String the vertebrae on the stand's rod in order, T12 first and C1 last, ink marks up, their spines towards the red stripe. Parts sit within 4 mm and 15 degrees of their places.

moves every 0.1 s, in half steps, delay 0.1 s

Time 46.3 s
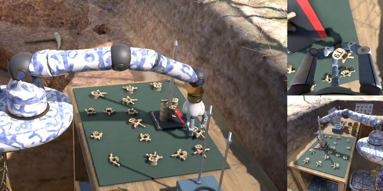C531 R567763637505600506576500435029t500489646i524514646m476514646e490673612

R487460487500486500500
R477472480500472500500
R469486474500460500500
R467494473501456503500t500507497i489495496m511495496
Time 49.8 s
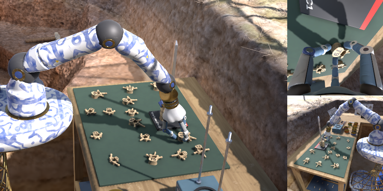C531 R554766628532595502595468501043t500480646i530517646m471517646e481648604

hold
hold
Rt500504500i496498500m504497500
R499502502
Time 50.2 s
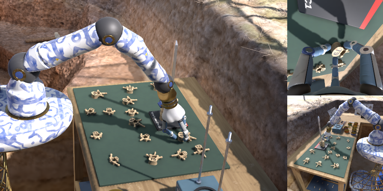C531 R554765627534594501594466501043t500479646i529517646m471517646e480647606

R499502502501500498500t500504500i496498500
Rt500504500i496498500m504498500
Rt500504500i497498500m504498500
Rt500502500i501500500m500500501
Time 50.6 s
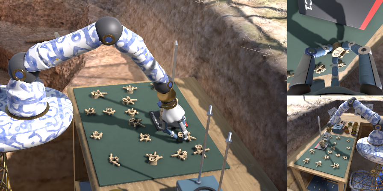C531 R554766628535594501594465501033t500484647i525515647m475514647e480647607

Rt500503498i495497498m505497498
Rt500507496i489493496m511493495
Rt500510494i484491493m516491492
Rt500510495i485492494m515492494
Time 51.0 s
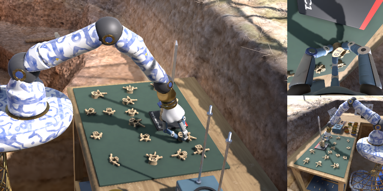C531 R554766628535594501594465501030t500486646i524514646m476513646e480647607

R500496500m514493494
R500482500
R499462497
R503434492
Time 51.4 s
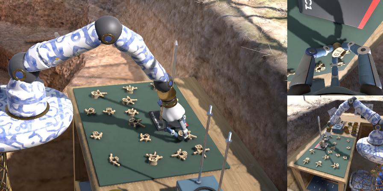C531 R554762627535594501594465501030t500486645i524514646m476513646e479644605

R507412486
R511396473
R512388467e460460456
R513386470e461464462
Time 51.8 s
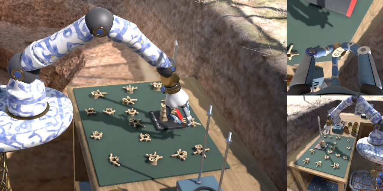C531 R556743623535594501594465501030t500486645i524514646m476513646e473637600

R508384477e462466474
R503384492t500509496i485493494m515494494
R496386507
R489390519
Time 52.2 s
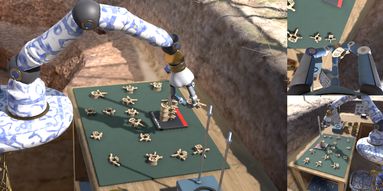C531 R557714620535594502594465501030t500486645i524514646m477513646e462627595

R485392529
R480392540500496500500
R475396551500490500500
R470400559500486500500e474478517
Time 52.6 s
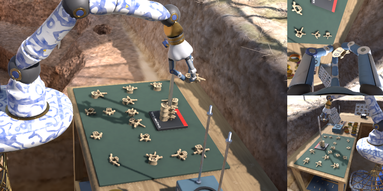C531 R553693627536593502593464503030t500486645i524514646m477513646e456621598

R468406565499482502500
R467414567501480503500
R467420570502480501500
R470434562500482500500
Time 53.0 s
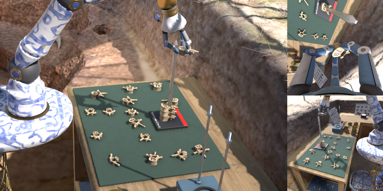C531 R545671643534594508592465518030t500486645i524514646m477513646e450616604

R473452554500486500500
R475476548500492500500
R477494545
R481504535502498501500
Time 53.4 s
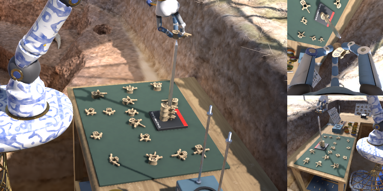C531 R539665654534594510590465524030t500486645i524514646m477513646e448615608

R487506523
R494504513
Rt500508496i484494494m515495494
hold
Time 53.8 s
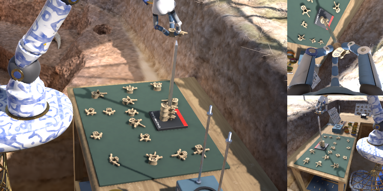C531 R537666658533594511590465524030t500486645i524514646m477513646e447615609

hold
hold
R501514498499498504500
R501530498500498507500
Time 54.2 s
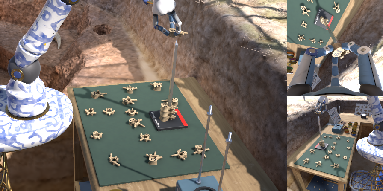C531 R537667658532594511591466525030t500486645i524514646m477513646e448615608

R501538498
R500540500499500502500
R498544499e508504491
R500552500
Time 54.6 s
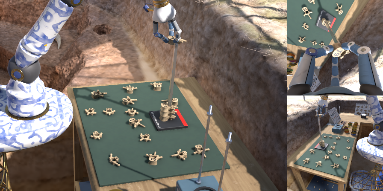C531 R538674658530595511591468525030t500486645i524514646m477513646e450616608

R501572498
R500590500
R500602500
R498608499
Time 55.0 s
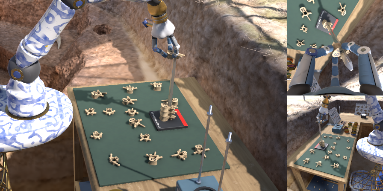C531 R538695658530595510592469525030t500486645i524514646m477513646e453618607

R498608499
R500608500e534526499
R500608500
R498606499
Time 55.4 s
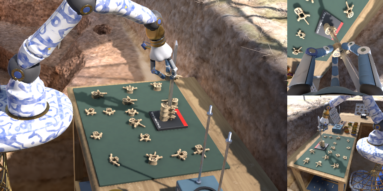C531 R538716658530595510592469525030t500486645i524514646m477513646e458622607

R498598499
R500586500
R500570500
R498556499
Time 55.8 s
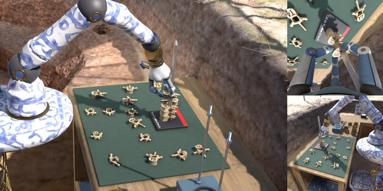C531 R537739658529595510592469525030t500486645i524514646m477513646e468630611

R498540499
R500526500
R500514500t500507497i483494493m516495494
hold
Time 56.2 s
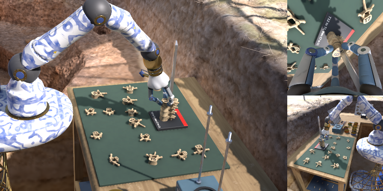C531 R537745658530595510592469525030t500486645i524514646m477513646e470632613

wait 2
Rt500496499i504502500m496502500
Rm497502499
Rt500496499i503502499m497502499
Rt500496499i504502499m497502499
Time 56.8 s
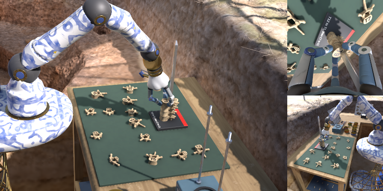C531 R537745658530595510592469525036t500483644i527516646m474515645e470633613

Rt500493501i505503501m494503501
Rt500491502i507504501m493504501
Rt500492502i506504501m492504501
Rm495503501
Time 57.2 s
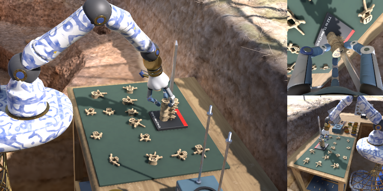C531 R537745658530595510592469525050t500475645i532519646m468518646e470633613

Rt500498501
hold
hold
R482494495
R463488490
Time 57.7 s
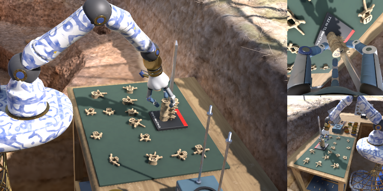C531 R537745658530595510592469525057t500472647i535521646m465520646e469631613

R450484488500498500500e469470489
R445484492500494500500
R451486508500488500500
R462490532500480500500
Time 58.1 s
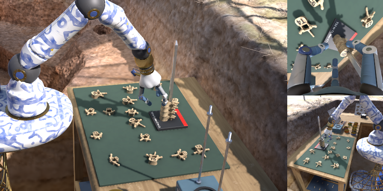C531 R526742656530595512590468528057t500472647i535521646m465520646e462625611

R476494561500464500500
R485498584500448500500
R498504595500436500500
R511508602500432500500
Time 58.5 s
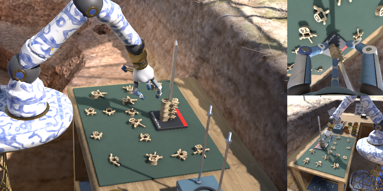C531 R521741671526595520577467555057t500472647i535521646m465520646e466629612

R516508595503436499500e563572492
R515508589503438499500e560576497
R521510594504434498500e560592514
R531514608504426498500e559612537
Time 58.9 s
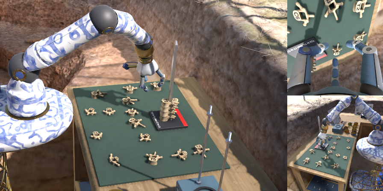C531 R523742689516594529547467582057t500472647i535521646m465520646e477641612

R540518609502424497500e551622564
R542520598502430497500
R537520581503448499500
R530520566501468498500
